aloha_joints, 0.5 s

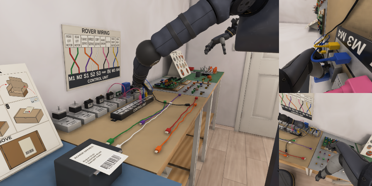R joints 85 82 -90 117 99 -46 13, 464 -277 290, -13 32 -94, 92 39 1, 96, tips 15 -12 123, 21 106 124, 4 106 125, -13 107 122, -28 104 102. L joints 44 38 -71 69 20 -6 -14, 678 218 44, 72 20 -66, -36 93 -11, 0, tips 13 -37 123, 16 -58 125, 7 -45 63, -10 -43 56, -22 -42 51. Torso joints 813. Base. Camera -299 825 335, 80 -54 -25, -55 -83 2
[0.759, 0.664, -1.241, 1.208, 0.343, -0.107, -0.251, 0.00, 0.013, -0.037, 0.123, 0.016, -0.058, 0.125, 0.007, -0.045, 0.063, -0.010, -0.043, 0.056, -0.022, -0.042, 0.051, 1.489, 1.435, -1.568, 2.035, 1.731, -0.806, 0.229, 1.00, 0.015, -0.012, 0.123, 0.021, 0.106, 0.124, 0.004, 0.106, 0.125, -0.013, 0.107, 0.122, -0.028, 0.104, 0.102, 0.813, 0.000, 0.000, 0.000]

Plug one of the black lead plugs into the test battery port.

[0.786, 0.662, -1.297, 1.165, 0.370, -0.062, -0.237, 0.00, 0.016, -0.045, 0.121, 0.018, -0.049, 0.122, 0.007, -0.045, 0.063, -0.010, -0.043, 0.056, -0.022, -0.042, 0.051, 1.490, 1.425, -1.567, 2.028, 1.730, -0.809, 0.232, 1.00, 0.015, -0.012, 0.123, 0.021, 0.106, 0.124, 0.004, 0.106, 0.125, -0.013, 0.107, 0.122, -0.028, 0.104, 0.102, 0.813, 0.000, 0.000, 0.000]
